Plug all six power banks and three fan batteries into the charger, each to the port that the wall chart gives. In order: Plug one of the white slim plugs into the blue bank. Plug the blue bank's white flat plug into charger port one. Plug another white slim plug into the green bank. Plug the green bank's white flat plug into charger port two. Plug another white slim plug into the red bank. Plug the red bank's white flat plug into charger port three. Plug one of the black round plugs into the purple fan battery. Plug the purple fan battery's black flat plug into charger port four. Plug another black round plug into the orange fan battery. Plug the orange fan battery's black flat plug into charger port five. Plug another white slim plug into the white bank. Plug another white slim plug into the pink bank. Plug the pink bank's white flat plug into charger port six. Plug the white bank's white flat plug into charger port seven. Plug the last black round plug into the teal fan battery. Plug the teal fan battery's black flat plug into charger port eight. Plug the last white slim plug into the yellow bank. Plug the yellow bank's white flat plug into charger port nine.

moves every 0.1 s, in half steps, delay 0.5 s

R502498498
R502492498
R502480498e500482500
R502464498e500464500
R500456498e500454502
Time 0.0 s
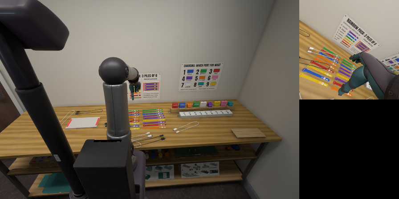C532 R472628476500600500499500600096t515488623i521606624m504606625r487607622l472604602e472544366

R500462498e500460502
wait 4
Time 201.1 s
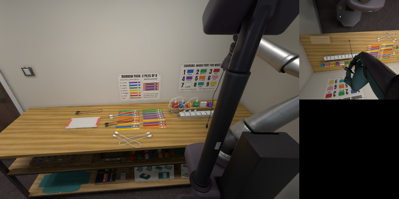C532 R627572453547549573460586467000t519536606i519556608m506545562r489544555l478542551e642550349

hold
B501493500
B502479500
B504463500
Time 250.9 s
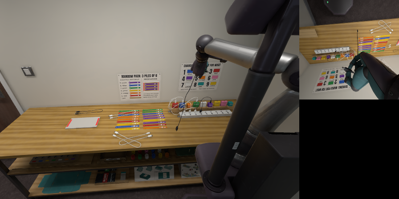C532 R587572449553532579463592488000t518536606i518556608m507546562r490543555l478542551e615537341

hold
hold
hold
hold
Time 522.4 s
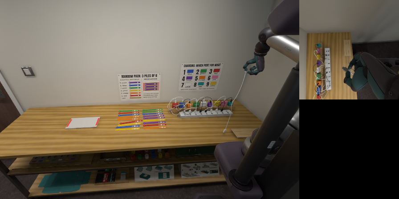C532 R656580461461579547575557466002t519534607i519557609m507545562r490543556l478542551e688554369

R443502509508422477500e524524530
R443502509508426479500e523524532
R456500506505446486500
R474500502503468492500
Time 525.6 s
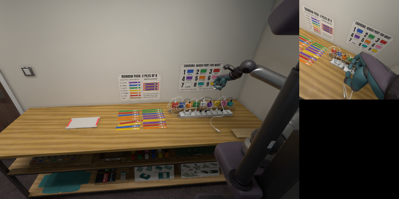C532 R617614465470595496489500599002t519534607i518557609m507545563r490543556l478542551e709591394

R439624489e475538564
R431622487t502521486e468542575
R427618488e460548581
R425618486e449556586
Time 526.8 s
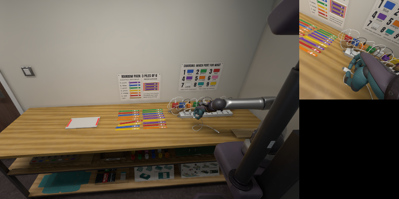C532 R590675462470595496489500599002t518534607i519557609m507545563r490543556l478542551e699612419

R445590490
R465562493
R483536493
Rt501516490i503485490m500500499r500500499
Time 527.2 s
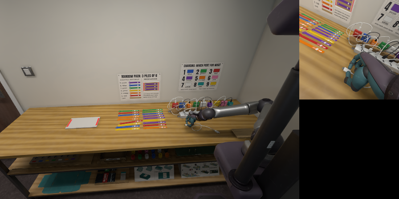C532 R576693461470595496489500599002t518534607i519557609m507545563r490543556l478542551e686626431

Rt500514492i502487492
Rt501516491i503485491
Rt501518489i502484490
Rt502520488i502482488m500500501
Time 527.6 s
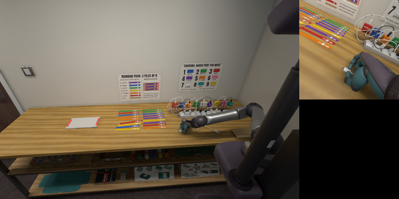C532 R567707460470595496489500599002t519534607i519557609m507545563r490543556l478542551e675637436

R500498498500500500500t503521487i503481487
hold
hold
R502500498
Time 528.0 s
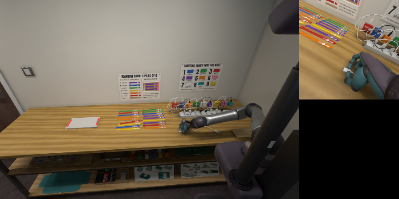C532 R567707459469595497489500599002t518534607i520557609m507545562r490543555l478542551e675638437

hold
R500498498
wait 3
Rt502513493i502488493
Rt500502499i500498499
Rt500498500i499502500
Rt500495501i499504500
Rt500492500i499510499m500500502r500499501l500499501
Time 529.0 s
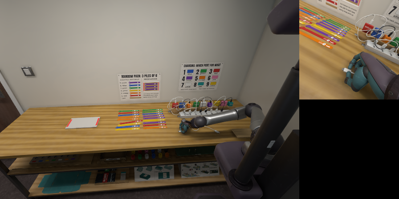C532 R567707459469595497489500599002t517534607i519557609m507545563r490543555l478542551e674638437

Rt500493500i499508499m500499506r500499502
Rt500498499i499504499r500499505l500499504
Rm500500506r500499504l501498505
Rm499500506r500499506l501499506
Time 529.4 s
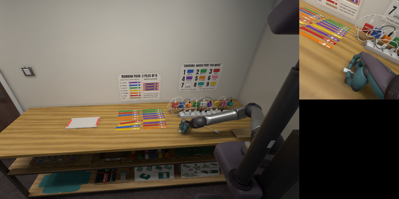C532 R567707459469595497489500599002t517534607i519557609m507545563r490543555l478542551e674638437

Rt500501500r500499505l501500503
R506494500500500502500r500499505l500500503
R520478500498500506500m500500501r500500502
R536456503497500514500r500500501
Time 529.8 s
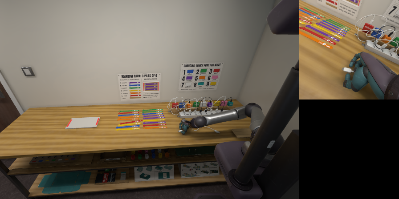C532 R567707459469595497489500599013t517527607i518566608m507544568r490542558l478541552e674638437

R556430504498500522500l501500501e594468448
R569416507498500528500r500500501e613466429
R569418505498500528500e608468423
R558434503498500524500e585474431
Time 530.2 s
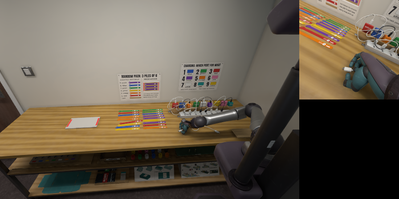C532 R567707459469595497489500599012t517528607i518566608m506544574r490540565l478540558e674638437

R536460501e554486453
R518480501
hold
hold
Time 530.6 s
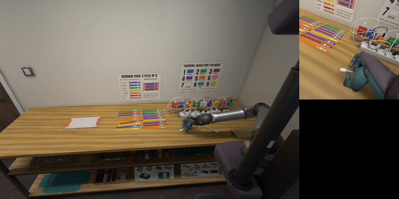C532 R574698460460592496489500599011t517528607i518566608m506544574r490540566l479539559e686634430

hold
hold
hold
R502500498
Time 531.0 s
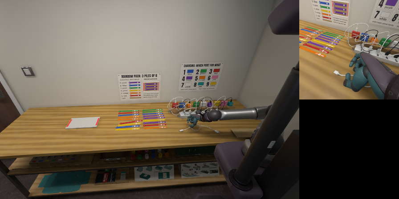C532 R580690461451587495489500599011t517529607i518566608m506544574r490540566l479539560e697630422

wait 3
R488508497499508492500t500499500i499500500
R474518496501518484500
R451532494500530472500
R439542491501538462500e352520602
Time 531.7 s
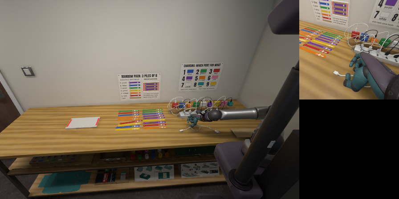C532 R581690461451587495489500599011t517529607i518566608m506544574r490540566l479539560e697630421

R439556491499538462500e341528593
R447564490499532468500e355534570
R465564493500522478500e395536541
R481556493
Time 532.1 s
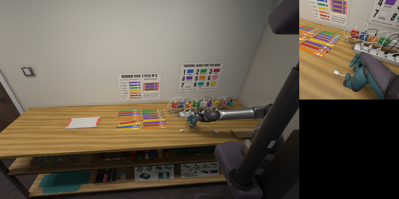C532 R579691461455589497494501600012t517528607i517566608m506544574r490540566l479539560e694631424

R496540496500506494500
hold
hold
hold
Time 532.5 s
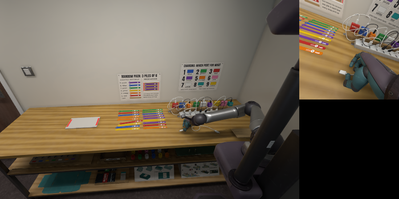C532 R570701460472596503513501599012t517528607i517566608m506544574r490540566l479539560e672635438

hold
R500498498
hold
hold
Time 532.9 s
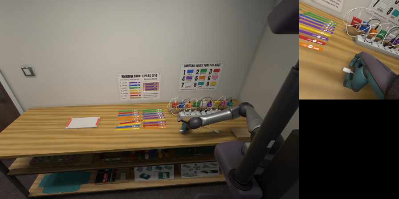C532 R569707460476597504517500599012t517528607i517566608m506544574r490540566l479539560e665639440

hold
hold
hold
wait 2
R502500498503500508500
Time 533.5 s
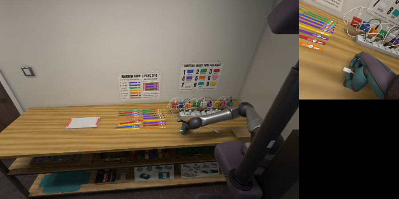C532 R569707460476597504517500599012t517528607i517566608m506544574r490540566l479539560e665639441

R504502498503498518500
R506506500506496530500
R506506500507494538500
R504506498505494538500e571542456
R504504498505494532500
R504502498504496522500
R502500498
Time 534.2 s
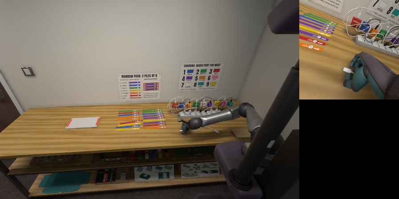C532 R569707460473596504517500599012t517528607i517566608m506544574r490540566l479539560e666640440

hold
hold
hold
R500498498t500505500i501495500
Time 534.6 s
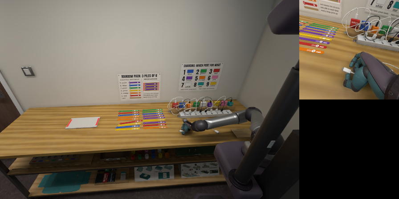C532 R569708460455589506514500599012t517528607i517566608m506544574r490540566l479539560e677645434

R500496498
Ri501495500
Rt500502500i500495500
Ri500495500
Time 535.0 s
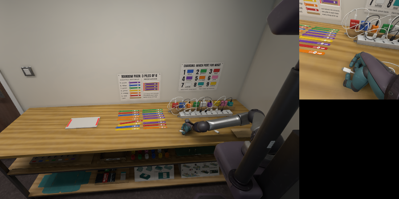C532 R569708460451587507513500599012t517528606i517566608m506544574r490540566l479539560e679647432

Rt500502500i500495500
Rt500502498i501496498
Rt501511494i502489493m500500498r500500497l500500498
Rt502518490i504483489m500500497
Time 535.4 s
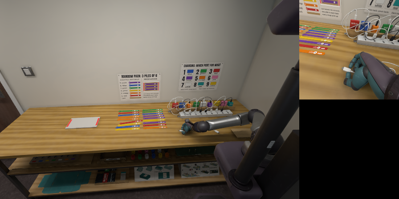C532 R569708460451587507513500599005t518532607i518561608m506544574r490540566l479539560e679647432

R502498500t502519489i504482488m500500497r500500497l501500497
R502494500m500500497r500500497
R502492500t502520488i504481487m500500497r500500497l501501498
R500484498m500500497r500500497l500500498
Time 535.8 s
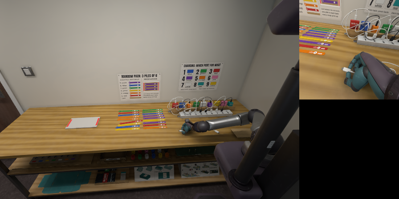C532 R569708460451587507513500599002t517533606i518557608m506544574r490540566l479539560e679647432

R500480498m500500497r500500497l500500498
R500482498
R502488498m500500497r500501497l500501498
hold
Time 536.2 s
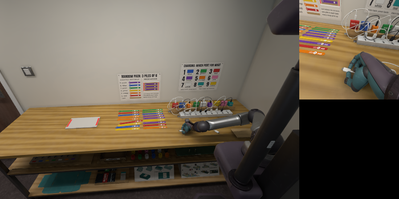C532 R569708460451587507513500599002t517534606i519557608m506544570r490540562l479539556e679647432

Rm500500497l500501498
hold
Rm500501498r499501499
R500494498l500501499
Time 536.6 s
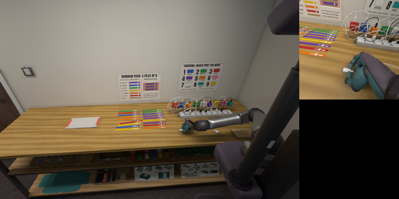C532 R569705460451587507513500599001t517534606i519557609m506544566r490540559l479540554e679645432

R500466498e504486502
R502428498r500501499e506462506
R504376500498500500500e511428509
R508338499e515400509
R514314501494500500500e524386500
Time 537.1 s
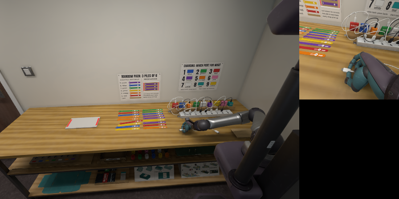C532 R569705460451587507513500599002t517534606i519557609m506544563r490541557l478541552e679644432

R520306500492500501500
R528302502488500501500
R534304501486498501500e538392469
R538302501484498503500e533412465
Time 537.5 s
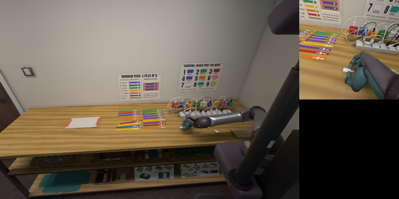C532 R569696460451587507513500599002t516534606i519557609m506545562r490542556l478542551e680640433

R542302501482498503500e525424466
R542300503482498503500e520424468
R544302504480500502500e504424476
R546302502478504502500e494422478
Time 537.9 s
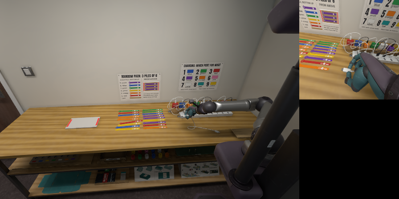C532 R572666461450587504514504599002t516534606i519557609m506545562r490542556l478542551e684620432

R552308500476512502500e488416477
R564330493468532501500e489392459
R573360486462554499500e494362426
R579398482456572500500e498358404
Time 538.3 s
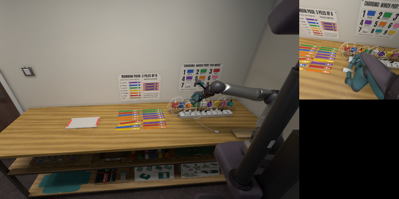C532 R578635462450586496514513598002t516534606i519557609m506545562r490542556l478542551e689606427

R579428480454580504500e499368392
R578448478455584510500e499390388
R578458478457584513500e501412394
R578462476459582519500e509442409
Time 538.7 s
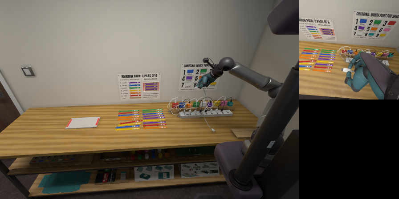C532 R586605462448585488520525595002t516534606i519557609m506545562r490542556l478542551e688593423

R578464476462580525500e520466424
R578464476466580529500e531486431
R578464474470580532500e538498429
R578466472477578536500e546506422
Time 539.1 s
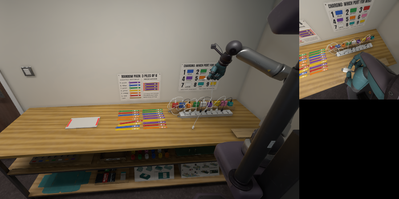C532 R598591459442581490553547571002t516534606i519557609m506545562r490542556l478542551e688571407

R576466470483576539500
R576468470489576541500
R572468472495576541500
R568472474499578534500e537520409
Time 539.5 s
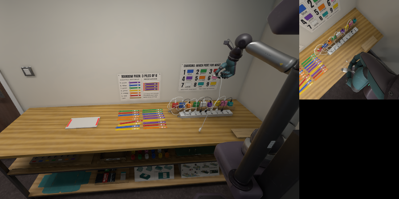C532 R610585456431572503569566530002t516534606i519557609m506545562r490542556l478542551e691564393

R563478479500578528500
R555484488498578520500
R550488494497578516500
R546492498495578512500
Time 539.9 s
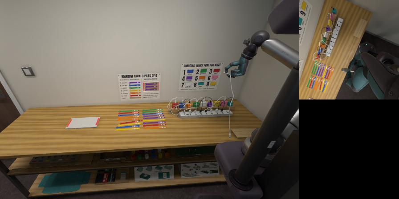C532 R622579453423558527559581494002t516534606i519557609m506545562r490542556l478542551e698565380

R544494502495578510500e480476451
R543496505497578510500e479478464
R543496507497578510500e486486481
R543496507499580510500e483484485
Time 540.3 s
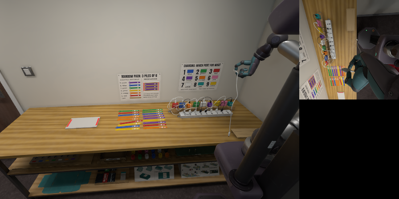C532 R633575451433546559536589472002t516534606i519557609m506545562r490542556l478542551e703568366

R543494507501580512500e486486495
R541496509503580512500e477478490
R541496509503578512500e471474492
R541496511505578510500e465468491
